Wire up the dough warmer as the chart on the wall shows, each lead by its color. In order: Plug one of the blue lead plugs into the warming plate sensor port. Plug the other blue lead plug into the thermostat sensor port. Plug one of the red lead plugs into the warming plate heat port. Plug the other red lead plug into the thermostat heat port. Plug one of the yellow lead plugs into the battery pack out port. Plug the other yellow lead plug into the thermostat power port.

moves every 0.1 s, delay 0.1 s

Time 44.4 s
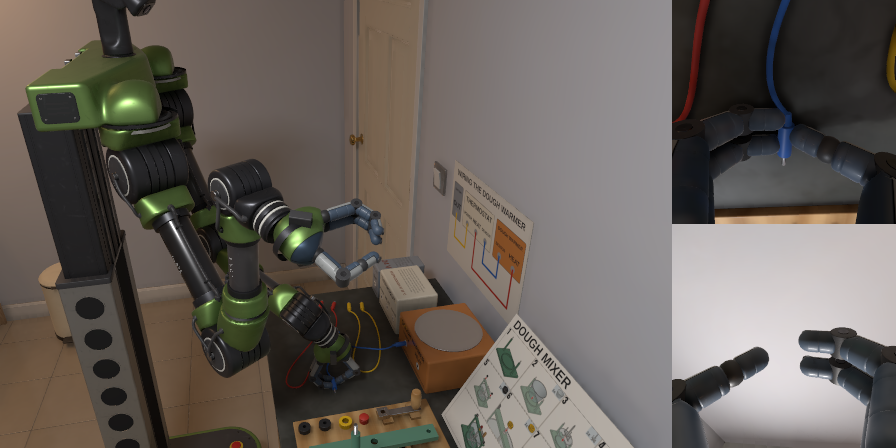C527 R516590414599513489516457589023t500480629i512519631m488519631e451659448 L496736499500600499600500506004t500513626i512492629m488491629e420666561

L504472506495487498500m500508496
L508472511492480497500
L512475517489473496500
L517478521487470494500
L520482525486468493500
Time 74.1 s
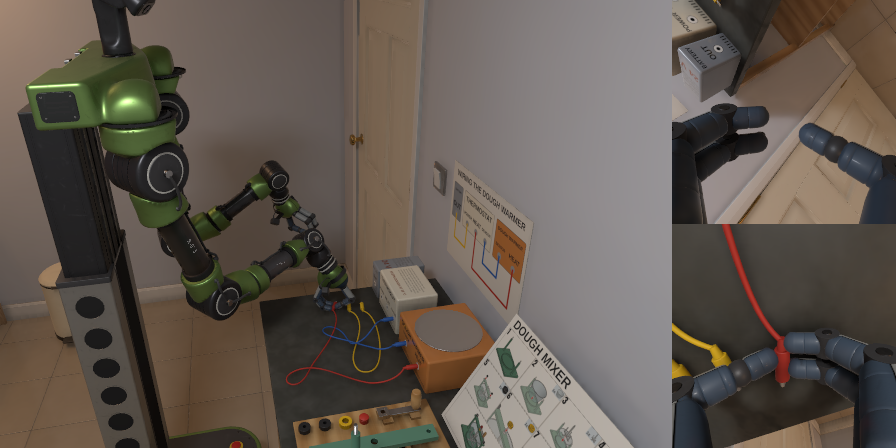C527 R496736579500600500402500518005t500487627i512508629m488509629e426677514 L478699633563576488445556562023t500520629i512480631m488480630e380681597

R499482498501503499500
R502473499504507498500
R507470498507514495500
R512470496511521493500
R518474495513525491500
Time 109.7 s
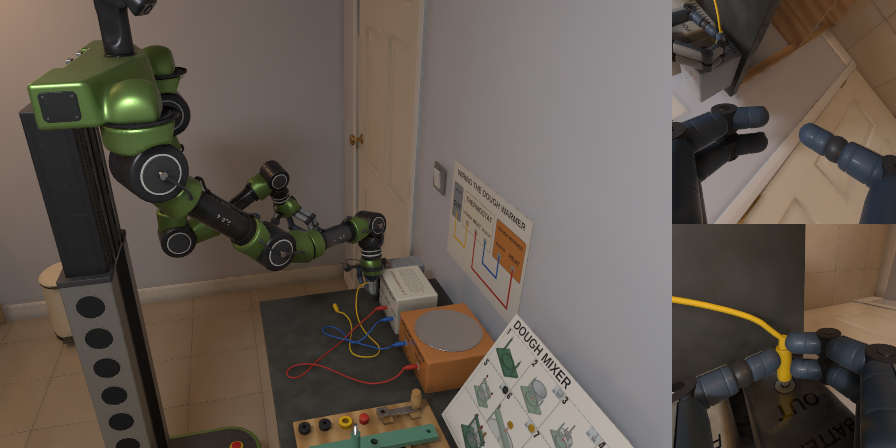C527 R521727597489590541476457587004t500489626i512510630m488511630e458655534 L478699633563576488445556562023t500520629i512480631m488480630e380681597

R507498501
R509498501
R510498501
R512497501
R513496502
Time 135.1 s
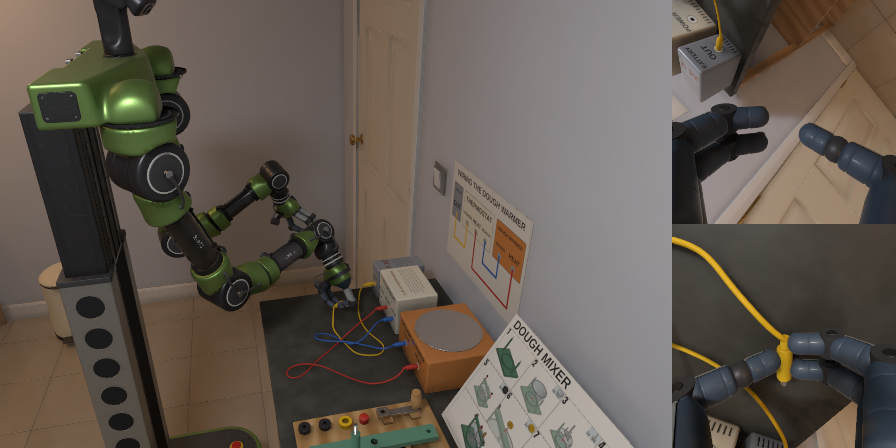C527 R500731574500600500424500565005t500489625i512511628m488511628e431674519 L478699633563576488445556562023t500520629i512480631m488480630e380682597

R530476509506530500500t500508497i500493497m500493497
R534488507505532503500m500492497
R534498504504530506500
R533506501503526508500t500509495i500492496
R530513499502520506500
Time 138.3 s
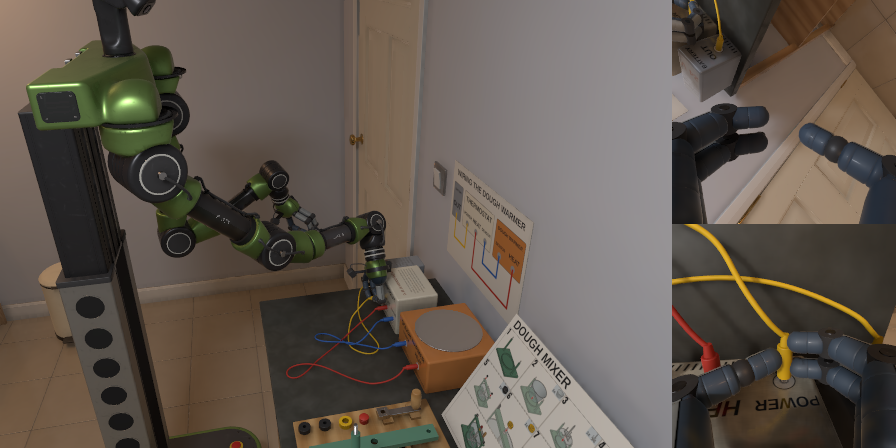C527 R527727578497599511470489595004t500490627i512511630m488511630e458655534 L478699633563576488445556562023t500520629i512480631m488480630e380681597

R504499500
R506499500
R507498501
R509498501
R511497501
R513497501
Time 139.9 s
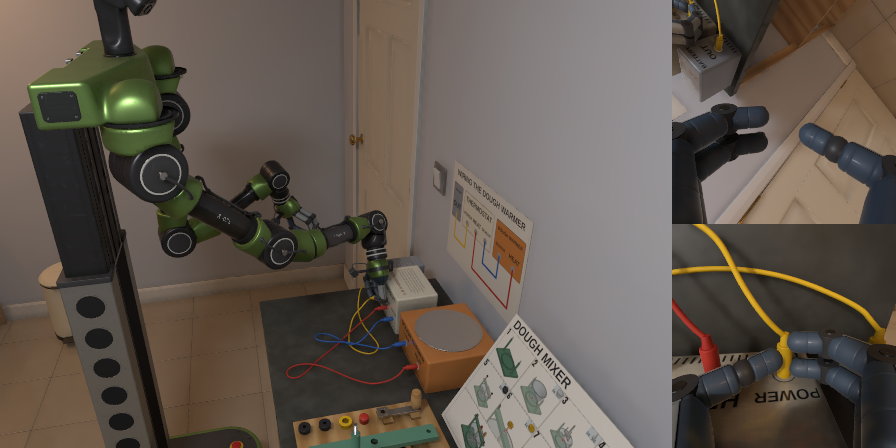C527 R528727579498599511470489595003t500490626i512511630m488510630e459655534 L478699633563576488445556562023t500520629i512480631m488480630e380681597

hold
Rt500508496i500491495m500491495
Rt500501498i500498497m500498497
Rt500488502i500510500m500511500
Rt500479503i500515500m500518500
Rt500479504i500517501m500520501
Ri500514501
Rm500507500
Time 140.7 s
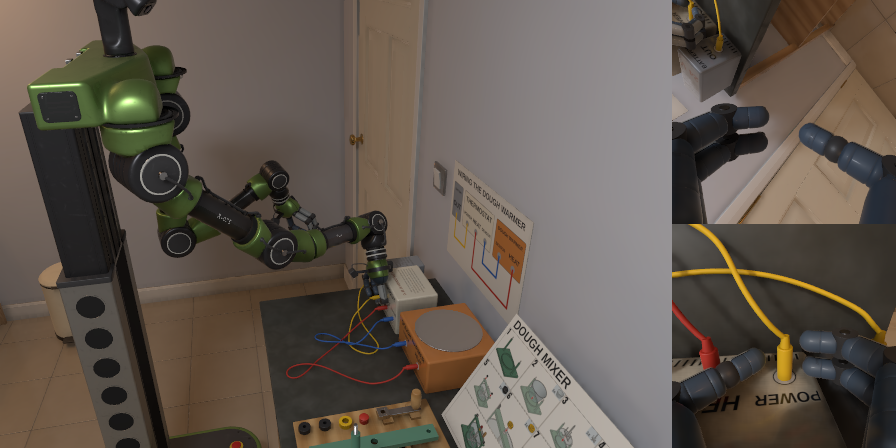C527 R528727578497599511470489595033t500474629i512523630m488524630e459655534 L478699633563576488445556562023t500520629i512480631m488480630e380681597

Rt500498500
R498498499
R497491497t500499500
R494483496500500499500
R488474493501501495500
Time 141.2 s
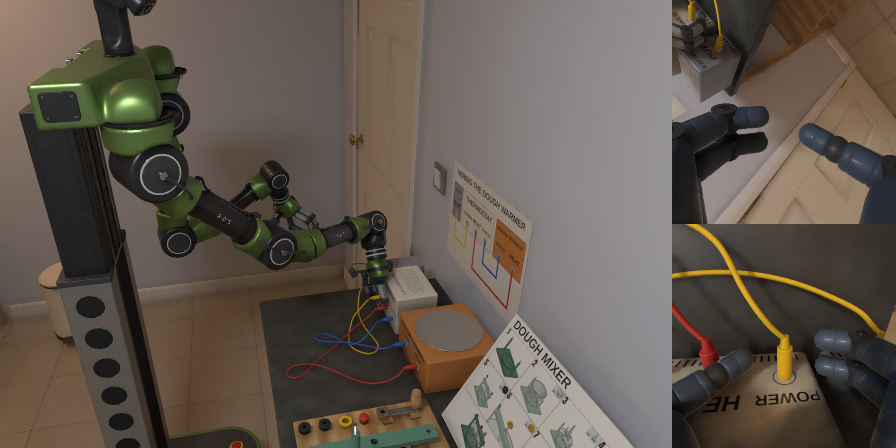C527 R527727578497599511470489595046t500468630i512531631m488531630e458655534 L478699633563576488445556562023t500520629i512480631m488480630e380681597

R480469489502503491500
R473468484507506484500
R468469478511508479500
R464470470515510476500
R461469463517511475500
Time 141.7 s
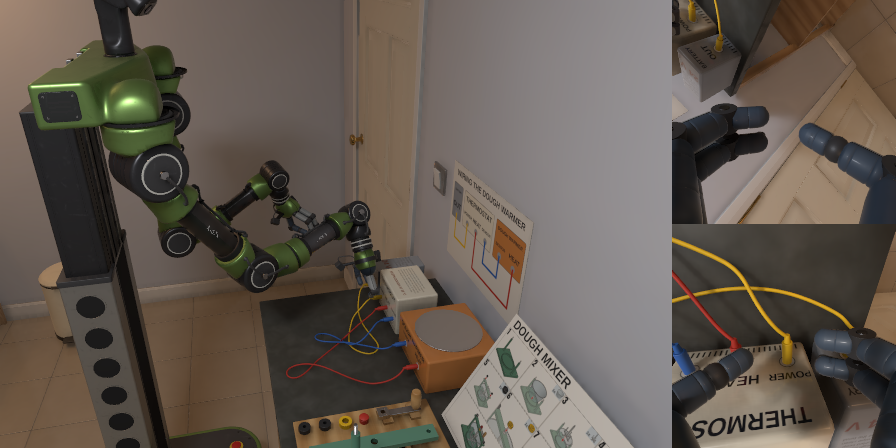C527 R521715574513598516473488595047t500468630i512531631m488531630e444668524 L478699633563576487445556562023t500520629i512480631m488480630e380681597

R459469459516511478500
R458469457515509483500
R459471458513508487500
R462474461511506490500
R467478466509505492500
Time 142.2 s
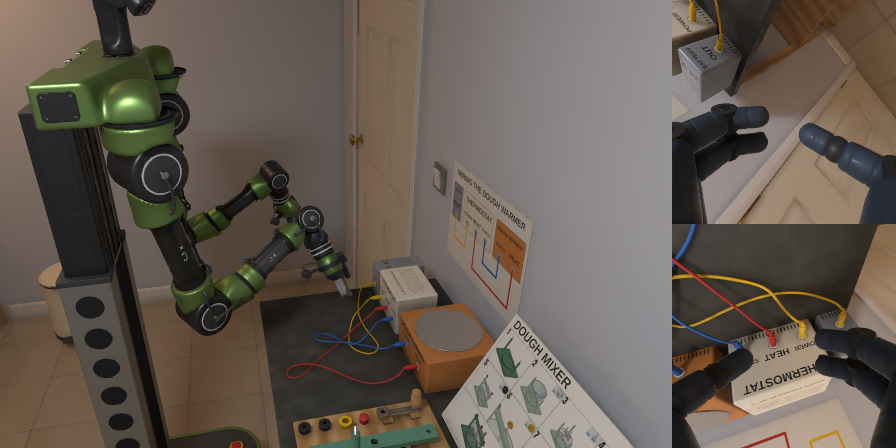C527 R505703559543584532481474595047t500468630i512531631m488531630e419680502 L478699633563576487445556562023t500520629i512480631m488480630e380681597

R473482472507504494500
R482488481
hold
hold
hold
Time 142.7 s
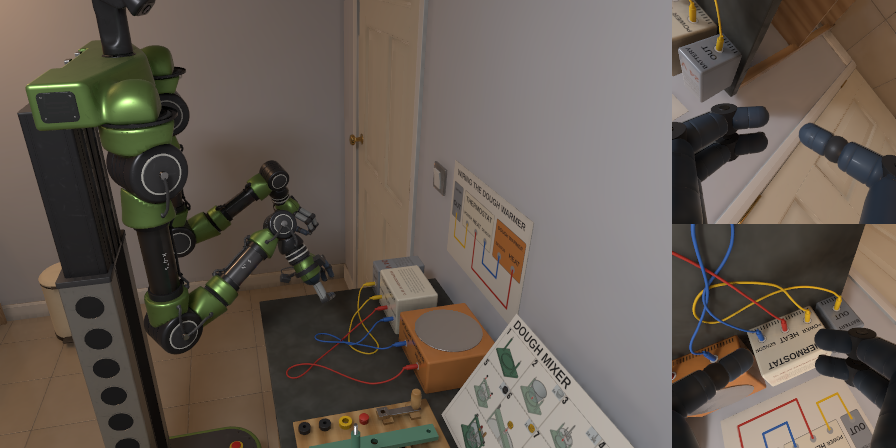C527 R495696549551577537483466593047t500468630i512531631m488531630e407682490 L478699633563576488445556562023t500520629i512480631m488480630e380681597

hold
hold
R499499499501500500500
hold
hold
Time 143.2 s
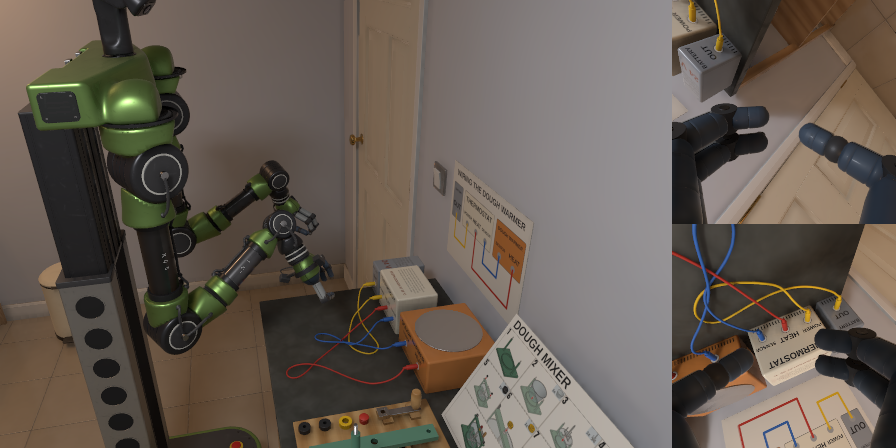C527 R495696549551577537483466593047t500468630i512531631m488531630e406682490 L478699633563576488445556562023t500520629i512480631m488480630e380681597

hold
hold
hold
hold
hold
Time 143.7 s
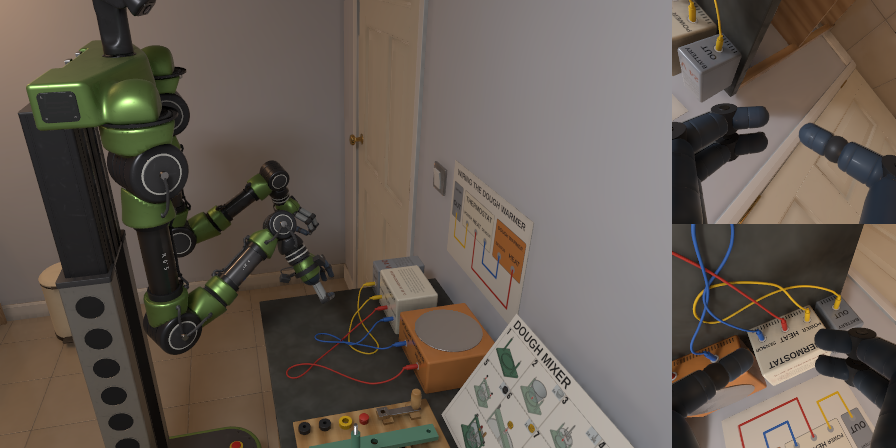C527 R496696549551577538483466592047t500468630i512531631m488531630e406682490 L478699633563576488445556562023t500520629i512480631m488480630e380681597

hold
hold
hold
hold
hold
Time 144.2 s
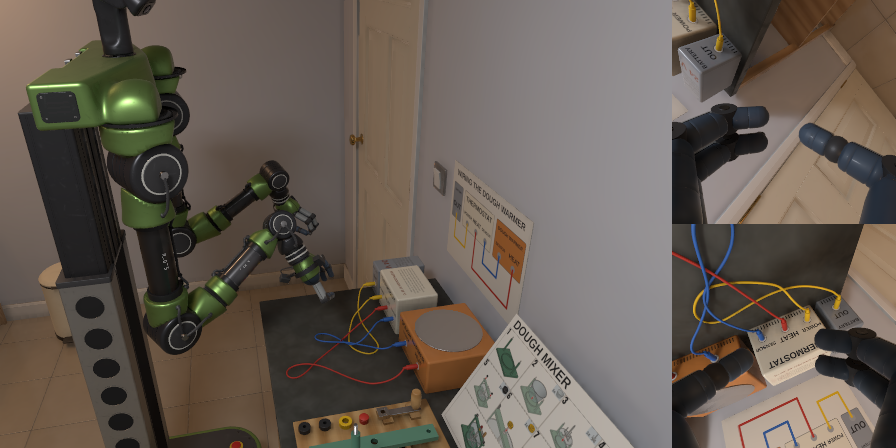C527 R495696549551577538483466592047t500468630i512531631m488531630e406682490 L478699633563576488445556562023t500520629i512480631m488480630e380681597

done
